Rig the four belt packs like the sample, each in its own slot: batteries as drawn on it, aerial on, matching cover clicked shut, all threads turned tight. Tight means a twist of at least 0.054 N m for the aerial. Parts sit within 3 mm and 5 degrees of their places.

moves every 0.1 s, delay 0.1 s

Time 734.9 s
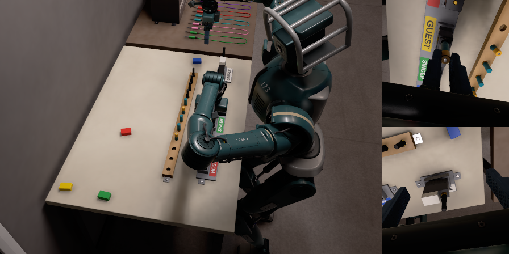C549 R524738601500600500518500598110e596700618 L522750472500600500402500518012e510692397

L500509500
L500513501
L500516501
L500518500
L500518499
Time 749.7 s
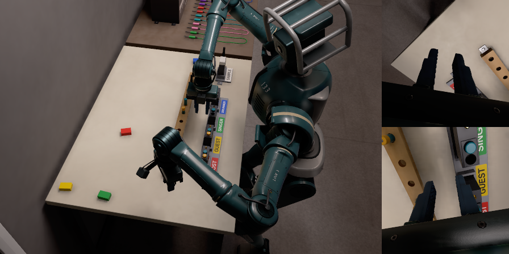C549 R512756494501600500599500483029e536671561 L488740400500600500458500591022e546708358

R445516466e478527458 L500500500
R454517471
R469517481
R484514491
R494507497
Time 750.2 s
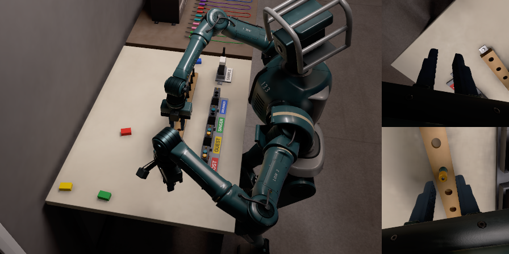C549 R490765481501600500599499483029e525685542 L488740400500600500458500591022e546707358

hold
hold
hold
hold
R500508500
R501515500
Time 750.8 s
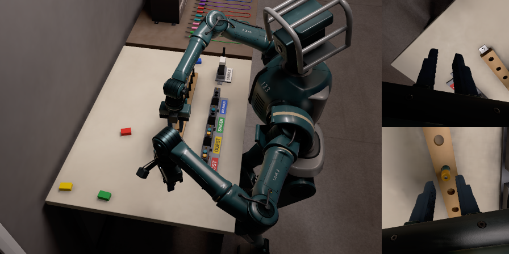C549 R490765480500600500599500483029e525686542 L488740400500600500458500591022e546707358

R502518500
R501515500500500501470
R500510500
R500504500
hold
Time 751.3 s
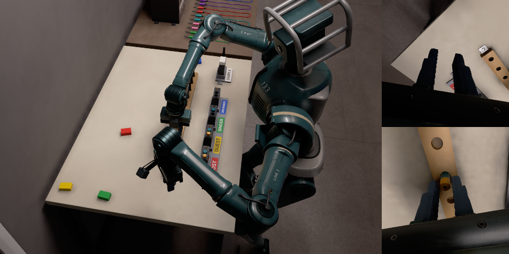C549 R490772480499600500598501483013e524689541 L488740400500600500458500591022e546707358

hold
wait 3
R500492500
R502483501
R509471505
R520464510
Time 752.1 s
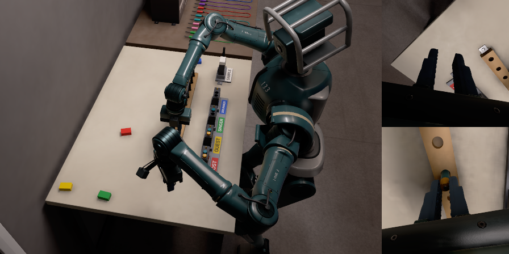C549 R491768481499600500599501483012e525685543 L488740400500600500458500591022e546707358

R532465517
R542471522500500499500e520468529
R546475524
R547477524
R547480524
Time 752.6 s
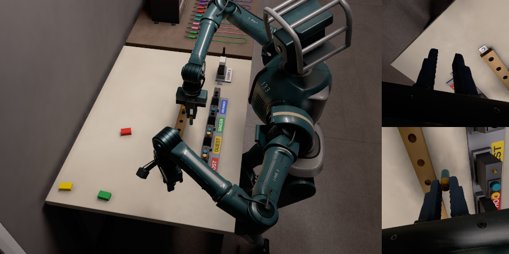C549 R507753489499600500599501483012e533672555 L488740400500600500458500591022e546707358

R544484523
R533493517
R520501510
R509504504
hold
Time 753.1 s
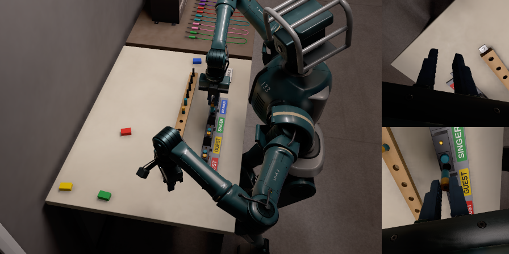C549 R526747499499600500599501483012e543665567 L488740400500600500458500591022e546707358

hold
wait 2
R499501500
R498503500
R498506500
R499507499
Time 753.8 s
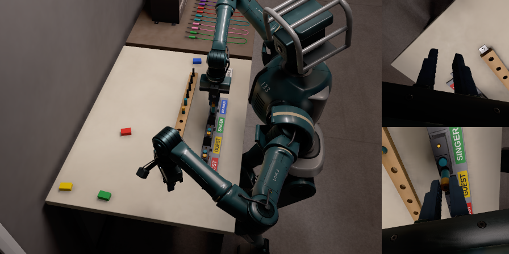C549 R526748499500600500599500483012e542665567 L488740400500600500458500591022e546707358

R500508499
R501509500
R501512501e498501496
R500516501
R500518500
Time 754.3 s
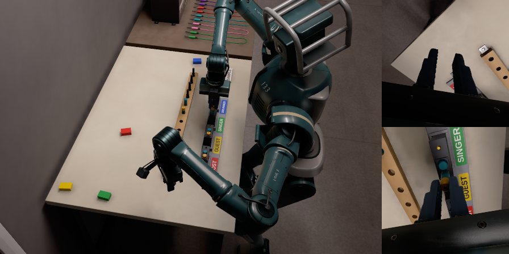C549 R526754499500600500599500483012e540667565 L488740400500600500458500591022e546707358

R500519500
R500514500
R500509500
R500504500
hold
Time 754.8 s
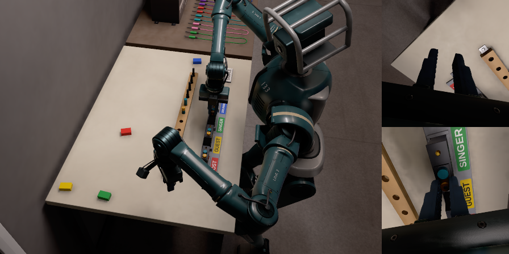C549 R526761499500600500599500483012e538669563 L488740400500600500458500591022e546707358

hold
R500500500500500500510
hold
hold
hold
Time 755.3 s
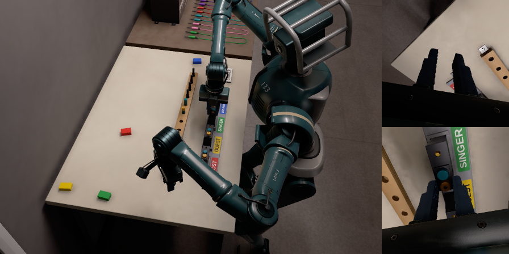C549 R526761499500600500599500483022e538669563 L488740400500600500458500591022e546707358

R500498500
R500490500
R497482503500500500507
R484482517
R470488532
R461502542e506513532
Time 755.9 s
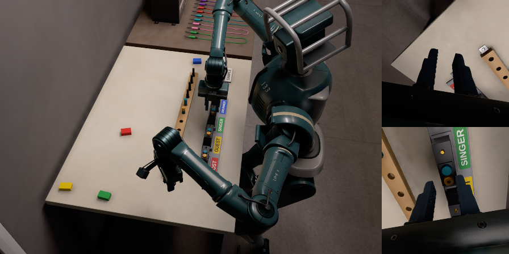C549 R522755503500600500599500483029e541669571 L488740400500600500458500591022e546707358

R459515545e502518528
R460522544e499522524
R462523541e498521519
R470519532
R480512521
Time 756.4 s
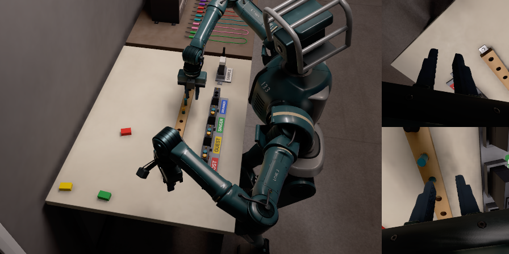C549 R502763526500600500598500483029e541679583 L488740400500600500458500591022e546707358

R491506510
R497502504
hold
hold
hold
hold
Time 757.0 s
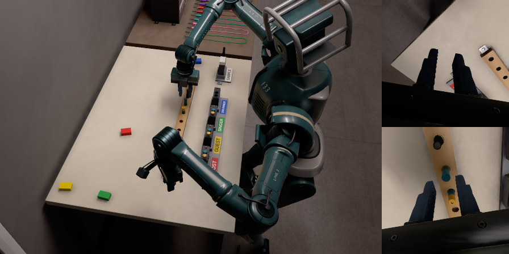C549 R498765530500600500599500483029e541681584 L488740400500600500458500591022e546707358

R501507500
R501514500
R501517501
R501515500500500500470
R500510500
hold
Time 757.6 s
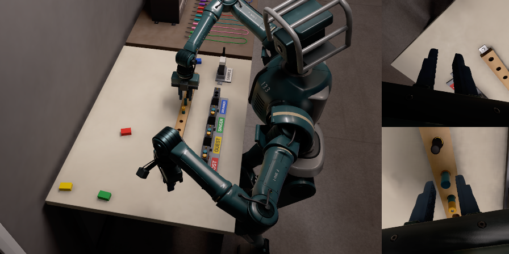C549 R498771530500600500599500483029e539683583 L488740400500600500458500591022e546707358

R500501500
hold
hold
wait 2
R500491500
R502481500
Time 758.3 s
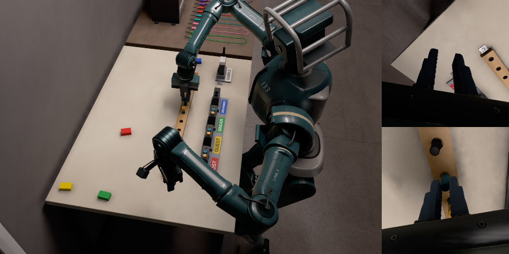C549 R499772530500600500599500483012e539683583 L488740400500600500458500591022e546707358

R512467500
R526459501e524476511
R540460501e531474514
R550466501500501499500e533478516
R554472501e534483517
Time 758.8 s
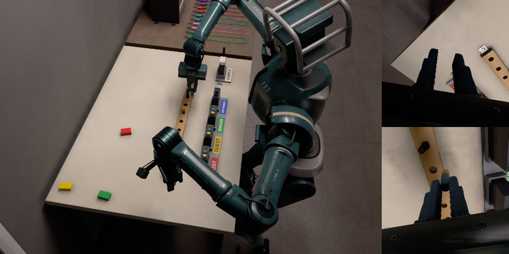C549 R511755530499600500599501483012e552673590 L488740400500600500458500591022e546707358

R552476501500500499500e532487516
R540487500e522493511
R526497500e512497506
R512502500
hold
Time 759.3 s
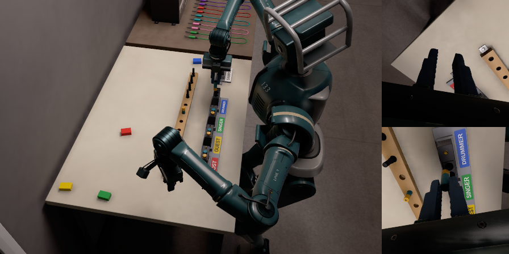C549 R531747530500600500598500483012e562669595 L488740400500600500458500591022e546707358

hold
R500500500
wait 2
R500502501
R500504501
R500506501
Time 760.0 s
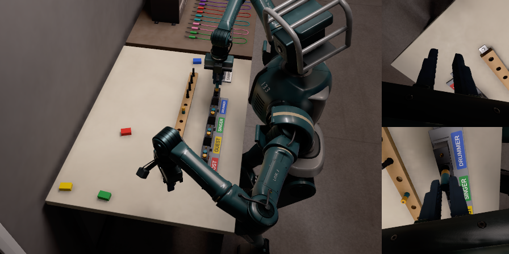C549 R532748530500600500598500483012e562669595 L488740400500600500458500591022e546707358

R500507501
R500508500
R500509500
R500512500
R500516500
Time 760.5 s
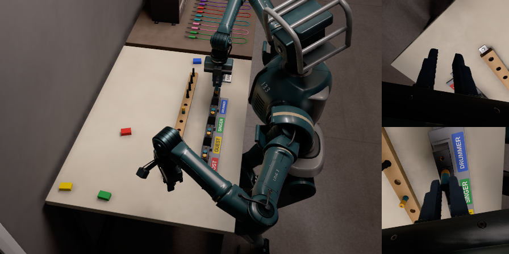C549 R531753531500600500598500483012e560671595 L488740400500600500458500591022e546707358

R500519500
R500519500
R500514500e494502497
R500509500
hold
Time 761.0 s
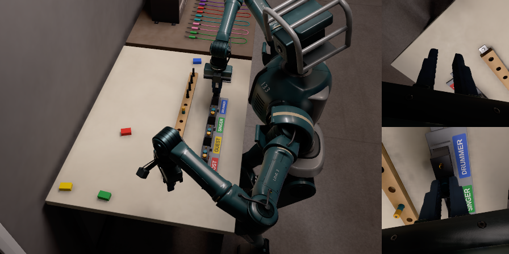C549 R531761530500600500598500483012e556673593 L488740400500600500458500591022e546707358

hold
hold
R501500500500500500510
hold
R500500500
hold
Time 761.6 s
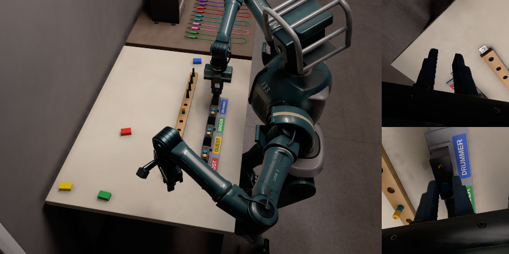C549 R532761530500600500598500483022e556673593 L488740400500600500458500591022e546707358

R500495500
R500487500
R489482496500500500507
R470484489
R455495483e475499477
